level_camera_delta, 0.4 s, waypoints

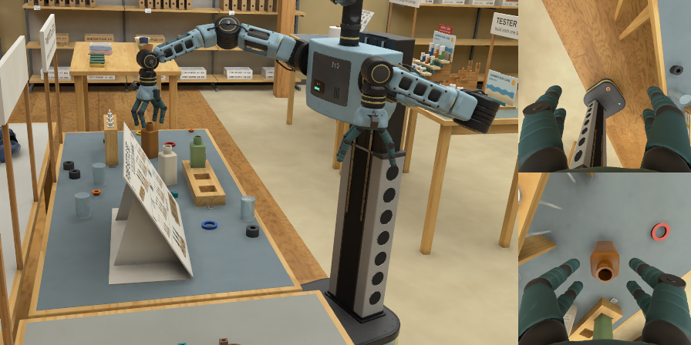R -366 592 2035, 1 100 0, 62 0 78, 66, tips 19 -41 131, 19 41 131, -19 41 131, -19 -41 131. L 299 478 1413, 0 100 -1, -99 0 10, 112, tips 19 66 131, 19 -66 131, -19 -66 131, -19 66 131. Base. Camera 728, 2 35 94, 100 -5 0

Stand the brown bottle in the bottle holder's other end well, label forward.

R500546500500498501501t500500500i500500500m500500500r500500500 L499501499
